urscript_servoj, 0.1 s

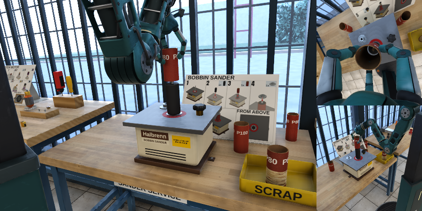R joints -22 13 126 23 -82 149, 482 213 1108, 35 17 -92, -47 -82 -33, 52, tips 0 -33 152, 30 17 152, -29 17 152. Torso joints 812. Base. Camera -119 -387 1168, 64 72 -27, 73 -68 -8
servoj([-0.3830, 0.2353, 2.1935, 0.4100, -1.4389, 2.6018])
rq_move(166)
set_thumb([0.000, -0.033, 0.152])
set_index([0.030, 0.017, 0.152])
set_middle([-0.029, 0.017, 0.152])
set_torso([0.812])
set_base([0.000, 0.000, 0.0000])

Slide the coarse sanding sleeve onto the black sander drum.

servoj([-0.3810, 0.2133, 2.1767, 0.4140, -1.4024, 2.5831])
rq_move(191)
set_thumb([0.000, -0.025, 0.150])
set_index([0.019, 0.011, 0.149])
set_middle([-0.019, 0.011, 0.149])
set_base([0.000, 0.000, -0.0004])
